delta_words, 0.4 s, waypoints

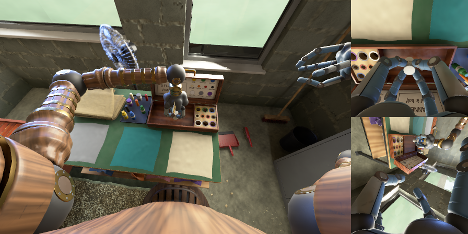R 537 387 469, -80 56 22, -28 -67 69, 40, tips 0 -30 179, 146 0 157, 0 30 179, -146 0 157. L -2 664 446, -1 100 0, -77 -1 -63, 27, tips 0 23 179, 23 0 178, 0 -23 179, -23 0 179. Camera 1630, 0 85 53, 100 0 0

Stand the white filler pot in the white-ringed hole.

R right 0 close 1i500500501m500500500r500500500 L right 75 up 1 near 9 tipaway 0 close 15t500492496i489500495m500511495r512500494
